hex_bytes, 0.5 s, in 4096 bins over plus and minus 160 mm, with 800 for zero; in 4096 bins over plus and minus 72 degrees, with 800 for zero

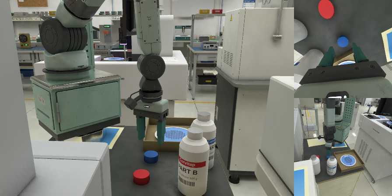R 11 331 695, 0 100 0, -87 0 49, 57. Camera 410, 0 28 96, 100 1 0

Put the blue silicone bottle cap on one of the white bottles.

7FC8008C880080080064C
